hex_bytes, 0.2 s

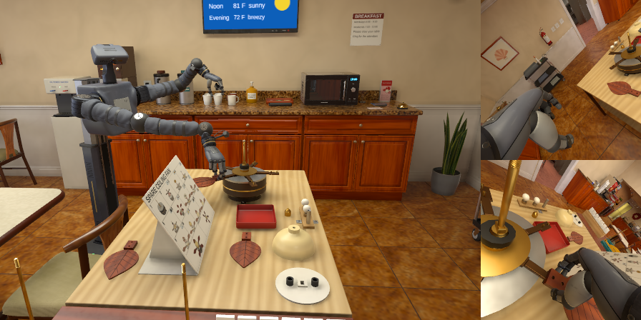R -106 547 1408, -3 100 -5, 52 -2 -85, 28, tips 14 22 124, 23 65 125, 6 65 125, -10 43 56, -22 42 51. L -145 260 2042, 16 98 -6, -92 18 35, 37, tips 15 -11 124, 15 -82 125, 7 -43 74, -10 -40 66, -22 -39 60. Base. Camera 1437, 0 32 95, 100 1 0

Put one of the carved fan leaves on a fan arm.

80E7F17FE800800800B247DB65988C8168CC83E8108ED8658008008008008008008008008008008008009C2800800800800800800800800800800800800800800800800800800
